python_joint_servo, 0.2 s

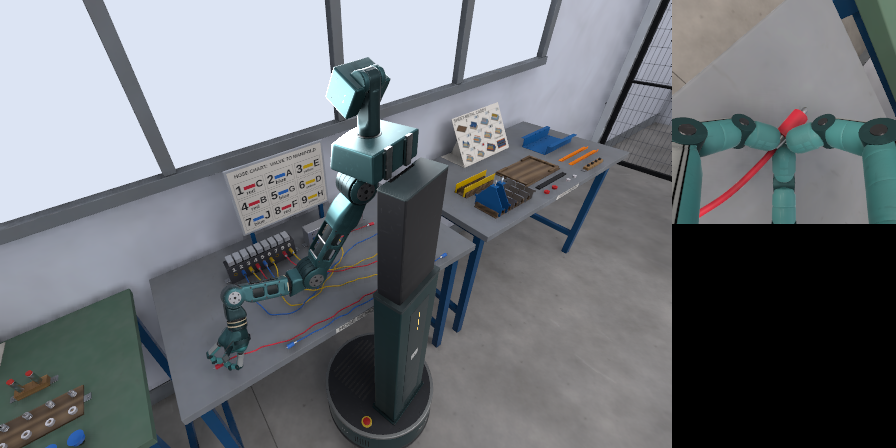R joints -70 28 78 33 -92 57, 219 544 46, 21 53 -82, 96 5 28, 7, tips 0 -12 136, 10 6 134, -10 6 137. Torso joints 717. Base. Camera -491 653 1030, 57 -55 -62, -73 -68 -8
arm.servo_j([-1.218, 0.496, 1.353, 0.585, -1.613, 0.992])
arm.gripper.move(0.007)
arm.move_thumb(0.000, -0.012, 0.136)
arm.move_index(0.010, 0.006, 0.134)
arm.move_middle(-0.010, 0.006, 0.137)
torso.move(0.717)
base.move(0.000, 0.000, 0.000)

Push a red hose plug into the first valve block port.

arm.servo_j([-1.191, 0.425, 1.498, 0.551, -1.601, 1.121])
arm.gripper.move(0.000)
arm.move_thumb(0.000, -0.009, 0.134)
arm.move_index(0.009, 0.005, 0.133)
arm.move_middle(-0.006, 0.002, 0.133)
